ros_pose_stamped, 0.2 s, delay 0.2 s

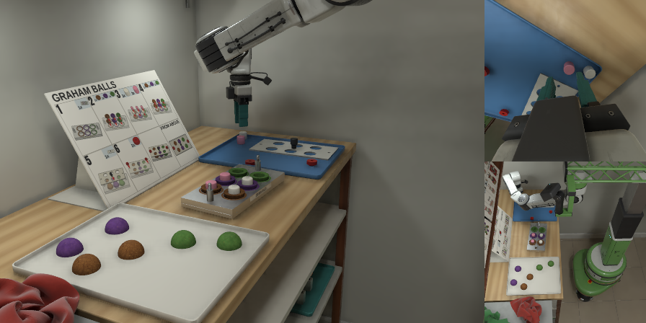R 746 -394 84, -1 1 -100, 64 -77 -1, 43. Base. Camera 128 958 448, 39 -86 -32, -91 -41 -1
pose: {position: {x: 0.7457, y: -0.3935, z: 0.0845}, orientation: {x: -0.941, y: -0.339, z: 0.003, w: 0.005}}
gripper: {position: 0.0434}
base: {forward: 0.0000, left: 0.0000, turn_left: 0.000}

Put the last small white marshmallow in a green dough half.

pose: {position: {x: 0.7676, y: -0.4528, z: 0.0695}, orientation: {x: -0.941, y: -0.338, z: -0.001, w: 0.000}}
base: {forward: 0.0001, left: 0.0000, turn_left: 0.000}
